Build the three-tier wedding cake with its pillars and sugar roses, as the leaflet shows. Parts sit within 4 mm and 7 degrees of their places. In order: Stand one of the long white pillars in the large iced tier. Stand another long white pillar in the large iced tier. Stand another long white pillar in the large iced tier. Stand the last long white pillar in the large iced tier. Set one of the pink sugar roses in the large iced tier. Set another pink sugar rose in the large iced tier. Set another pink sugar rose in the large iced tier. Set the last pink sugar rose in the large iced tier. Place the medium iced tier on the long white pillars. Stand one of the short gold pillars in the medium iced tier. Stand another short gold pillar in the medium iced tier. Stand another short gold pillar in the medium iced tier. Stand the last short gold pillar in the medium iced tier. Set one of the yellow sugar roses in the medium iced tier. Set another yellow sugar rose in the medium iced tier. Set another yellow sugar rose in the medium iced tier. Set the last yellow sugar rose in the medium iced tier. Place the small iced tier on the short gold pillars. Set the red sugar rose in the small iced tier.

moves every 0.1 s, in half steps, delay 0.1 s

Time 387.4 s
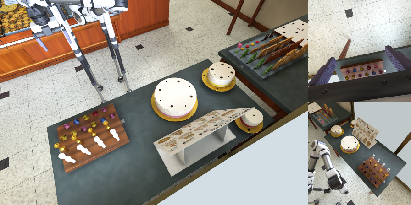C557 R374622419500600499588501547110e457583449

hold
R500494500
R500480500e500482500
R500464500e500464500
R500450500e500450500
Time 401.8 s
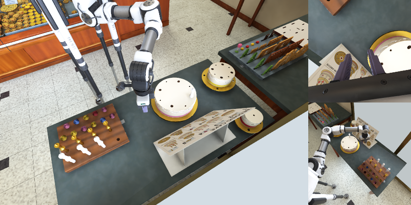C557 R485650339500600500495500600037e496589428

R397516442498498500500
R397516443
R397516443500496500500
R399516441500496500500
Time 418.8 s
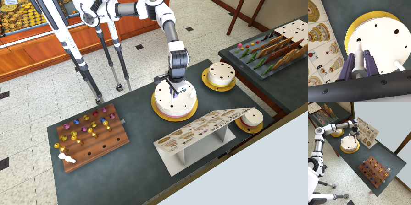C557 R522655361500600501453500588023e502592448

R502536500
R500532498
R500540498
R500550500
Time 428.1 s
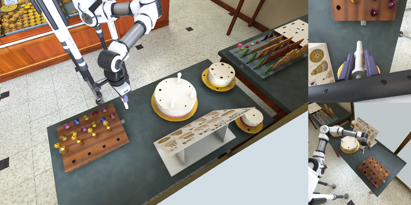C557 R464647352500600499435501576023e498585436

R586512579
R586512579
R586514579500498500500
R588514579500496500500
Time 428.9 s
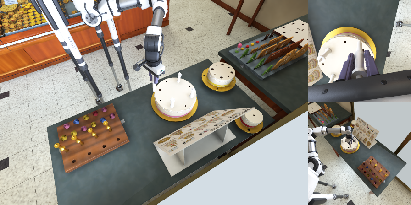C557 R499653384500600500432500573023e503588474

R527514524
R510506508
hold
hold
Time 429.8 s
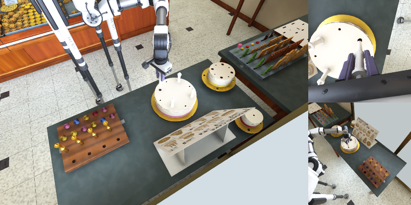C557 R506658390501600500432501573023e502591480

R500534500
R500544500
R500554500
R502560500
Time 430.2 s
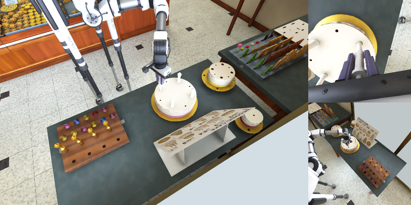C557 R506666391501600500432501573023e503594480

R501558498
R500556500
R500544500
R502532500
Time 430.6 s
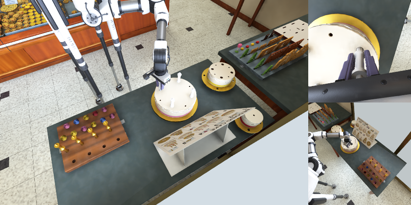C557 R506677390501600500432501573023e503600479

R502516500502500500513
R502506500
hold
hold
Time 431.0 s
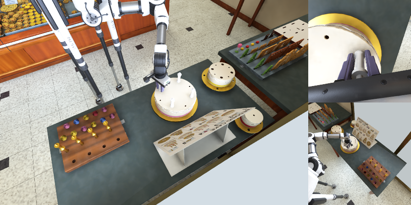C557 R506681390501600500431500573032e503602478

hold
hold
hold
hold
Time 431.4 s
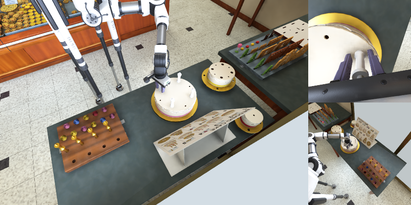C557 R506682390501600500431500573036e503602478

hold
hold
hold
hold
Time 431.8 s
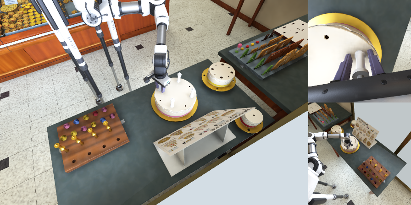C557 R506682390501600500431500573036e503602478

hold
hold
R500496500
R500476500
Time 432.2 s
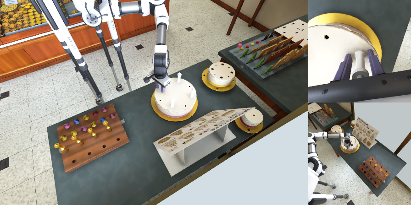C557 R506682390501600500431500573036e503602478

R500448500
R500416500
R498396499498500500504e494454510
R488388493e494454501
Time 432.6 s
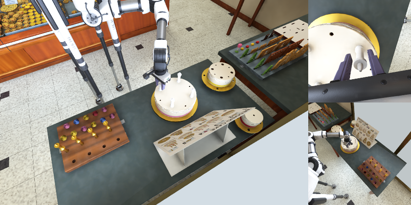C557 R506672390501600500431500573036e503597479

R473398484e494450493
R445430469e498460469
R418468455e503476454
R404504446e507496436
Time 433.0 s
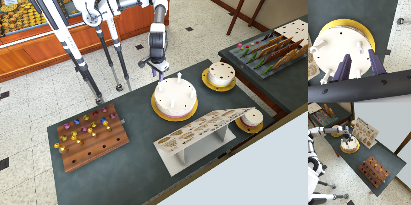C557 R500653387501600500431501573040e502588477

R404528446e507508430
R407544449e506520426
R409550451
R412554452500500500500
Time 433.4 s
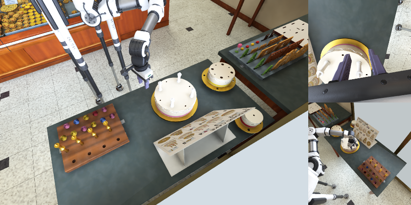C557 R481656377501600500432501573040e503588464

R411556450
R412558452
R412558452
R414558454
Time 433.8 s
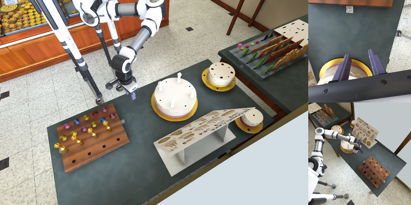C557 R463668367501600500431500573040e502594447

R414558452
R414560454
R417560457
R433554463
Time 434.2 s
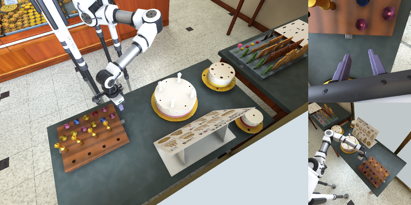C557 R445679358500600500431500573040e497601428

R452544473
R476526487
R493510496
hold
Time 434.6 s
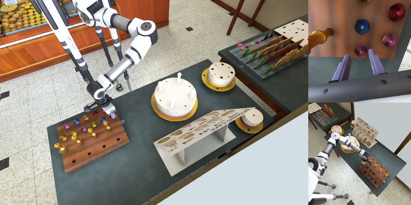C557 R435689352500600500431500573040e492607418

hold
R499516502500500500497
R497530505500500500497
R497536505
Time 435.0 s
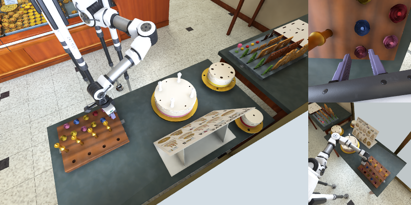C557 R434691353500600500431500573040e492607418

R500528502
R500516502500500498497
hold
R500500500500500500497
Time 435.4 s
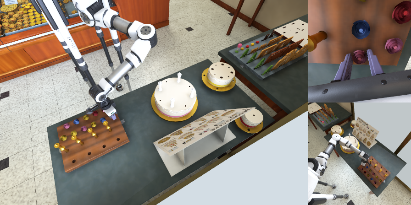C557 R434695353501600500431500573034e491610417

hold
R500500500500500500497
hold
R500500500500500500497
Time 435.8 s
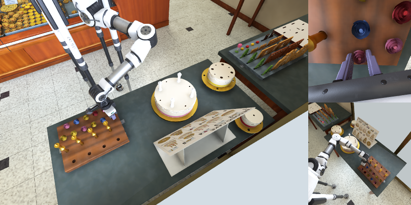C557 R434695353500600500431500573029e491610417

hold
R502500500500500500497
R500496500500500500497
R500474500500500500497
R500446500500500500497
R507416502500500500497
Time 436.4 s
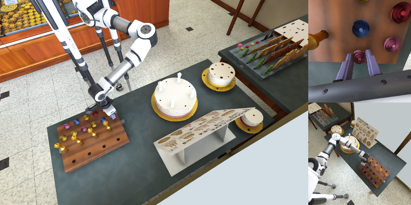C557 R434692353500600500431500573029e492609417

R516398504500498500497e515452525
R534394512500498500497
R552402520500496502497
R573416527500496502497
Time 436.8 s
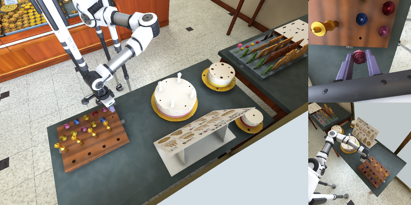C557 R439672355501600500431501572029e494600422

R587434534500496500497
R598452537500496500497
R604466538502496500497
R607478539502498500497
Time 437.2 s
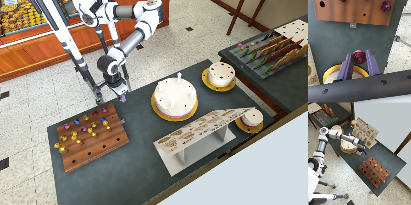C557 R457660362500600499429501570029e500592438

R607486541500498500497
R610492542500498500497
R610496542500496500497
R609498541502496500497
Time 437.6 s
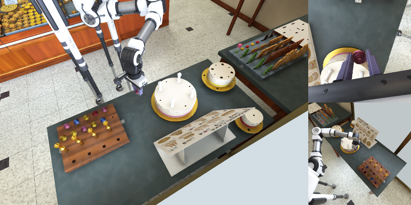C557 R479657369500600500428501569029e503590454

R609498541502498500497
R609498541500498500497
R608498543
R607498541500496500500
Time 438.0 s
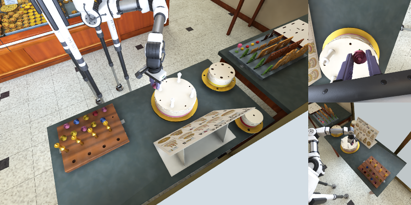C557 R501657377500600500426500567029e503591466

R607498541500496500497
R607502541500498500497
R608506543500498500497
R607512541500496500500
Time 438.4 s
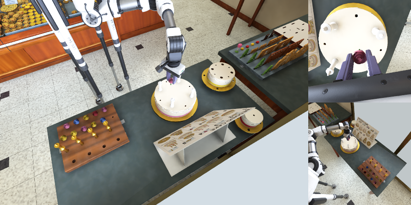C557 R523657386500600500425500566029e503592473

R607518539
R600534539502496500497
R589548533
R562556524500498498497
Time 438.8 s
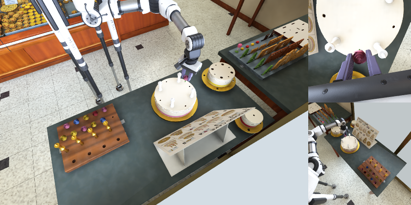C557 R545661393499600500423499564029e504596474

R534554512500500498497
R513534503500500498497
R502514500500500498497
hold
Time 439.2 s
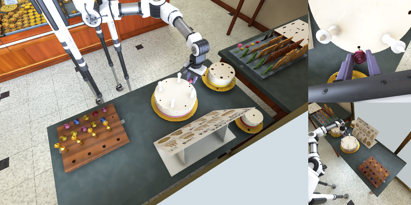C557 R551670396500600500423500564029e504602472

R500498500500500500497
R500500500500500500497
R502508500500500500497
R504520501502500500497
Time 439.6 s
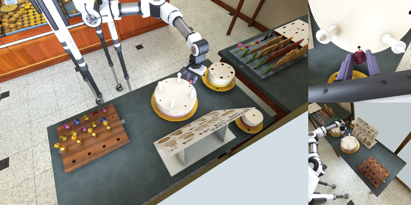C557 R551671396500600500423501564029e504602472

R504528501502500500497
R502528500500500498497
R500528500500500498497
R500528500500500500497
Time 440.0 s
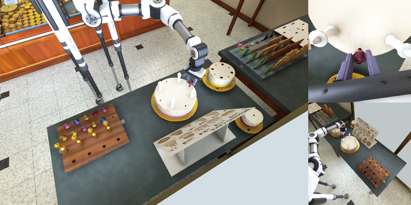C557 R552675396501600500423501564029e504604471

R500526500
R500520500
R500514500500500500512
hold
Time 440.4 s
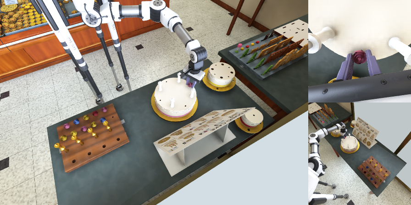C557 R552680396501600500423501564029e504606471

R500502500
hold
hold
hold
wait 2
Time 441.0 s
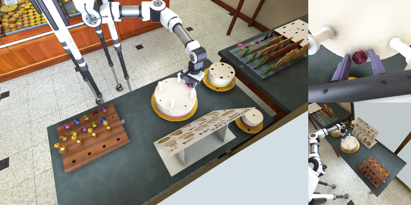C557 R552681396501600500423500564041e504607471

R500472500
R498442499
R486410495
R469400491
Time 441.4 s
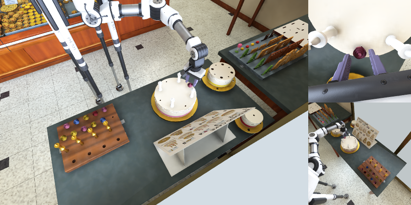C557 R551671396501600500423501564041e504602472

R443406486
R418426479e495462520
R401454474
R391478470
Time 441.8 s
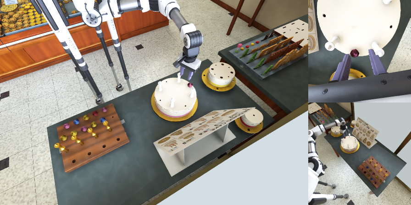C557 R539656393501600500423501564041e503594475

R385500469
R385510469
R385520471
R385526471
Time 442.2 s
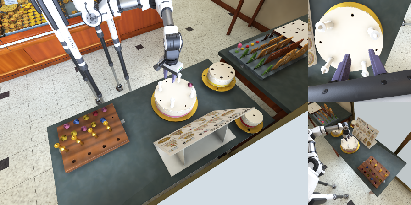C557 R515656387501600500423500564041e503592476

R387528471500500500500
R387528469
R387528471
R387530471
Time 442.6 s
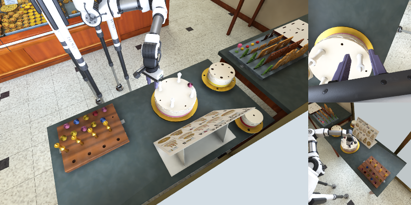C557 R492662381501600501423500564041e504592471

R387528471
R385528469
R385528471498500500500e496522427
R385530471
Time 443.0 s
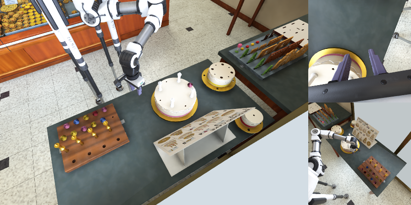C557 R469667376501600501423500564041e504594459

R387530471
R387532471
R387536471500500500500
R390538472
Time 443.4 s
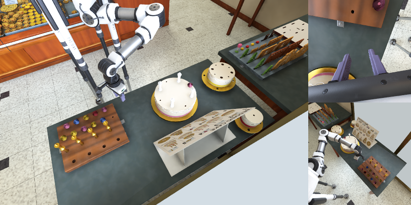C557 R446674370500600500423500564041e502598442

R394544471
R401550474
R425554480
R451550487
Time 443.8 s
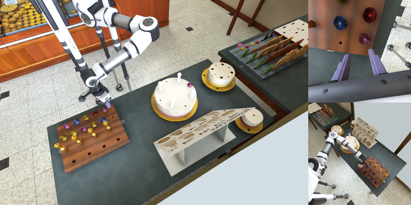C557 R425683365500600501423500563041e494604422

R478530495
hold
R500500500
hold
hold
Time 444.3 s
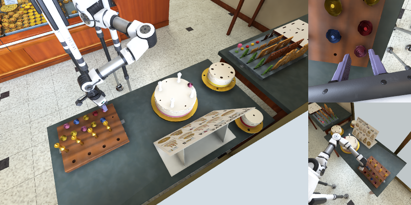C557 R421688364500600500423500563041e491609416

R499516502500500500497
R499532502500500500497
R499538502e498526500
R500530502e498520500
R500516502500500498497e498512499
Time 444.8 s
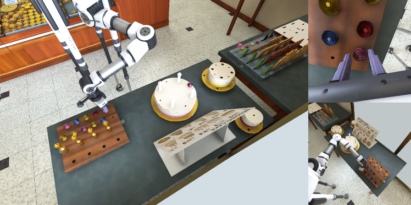C557 R420693364500600500423499563038e490612416

hold
R498500500500500500497
R500500500
R500500500500500500497
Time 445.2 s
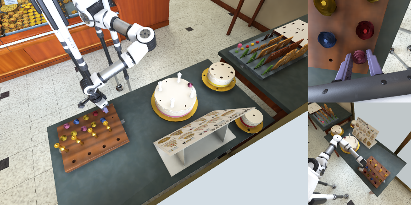C557 R420695364500600500423500563032e490613416

hold
R500500500500500500497
hold
R500500500500500500497
R500496500500500500497
R500472500500500500497
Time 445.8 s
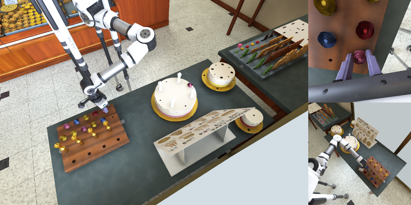C557 R420695364500600500423500563029e490613416

R502444500500500500497
R514414499500500500497
R528398497500500500497
R553396499500500502497
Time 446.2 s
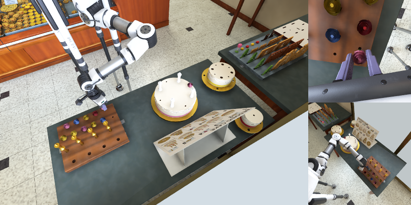C557 R421686364500600500423500563029e491608417

R572408498500500502497
R590424498500500500497
R601438499500500500497
R609450499500500500497
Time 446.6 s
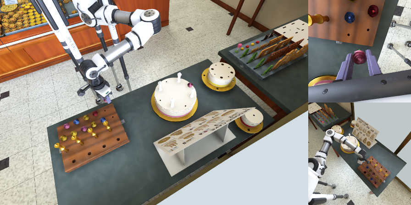C557 R435667364500600500423500564029e497597428

R613456498500500500497
R615464498502500500497e514490556
R615470498502498500497e513498550
R615472498500498500497
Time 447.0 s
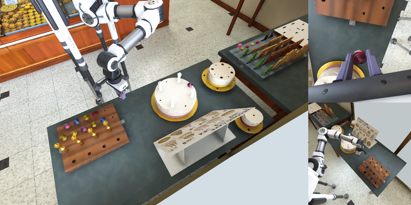C557 R457657363500600500423500564029e501593442

R617472497500500500497
R617474499500500500497
R617472497
R617472497500500500497
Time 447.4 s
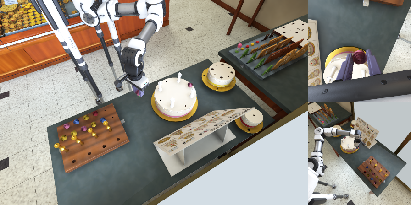C557 R481652363500600500423500563029e503592450

R615472500500500500497
R617478499500500500497
R617482497500500498497
R617494497500500498497
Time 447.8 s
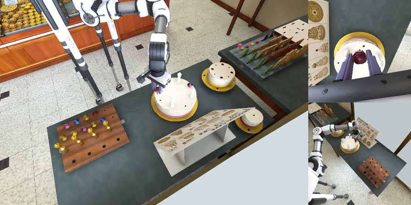C557 R505646362499600500422500563029e503591452

R617508497500500498497
R611532499500500500497
R598554498500500500497
R578584497501500498497
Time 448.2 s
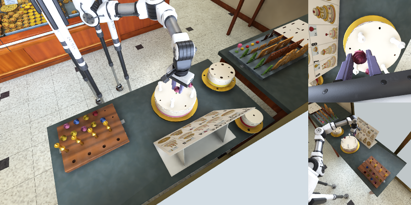C557 R528647361499600500423500563029e502593447

R555598496501500498497
R528594497500500498497
R512574499500500498497
R502542500500500498497
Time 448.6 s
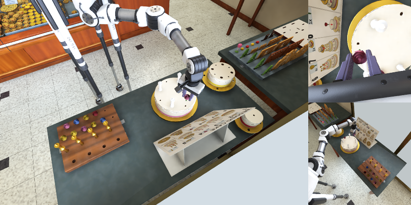C557 R541664361500600500422499563029e502602442

R500514498500500500497
R498502499500500500497
R498500500500500500497
R500500500500500500497
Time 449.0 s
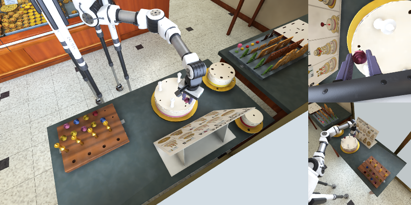C557 R541670361500600500422500563029e502605441

R500506500500500498497
R499520496499500496497
R500530498500500494497
R500530498499500496497
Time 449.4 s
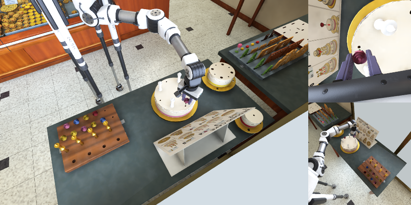C557 R541671361501600500422501563029e502605442

R500526498500500498497
R500526500500500500497
R500526500500500500497
R500524500500500500497
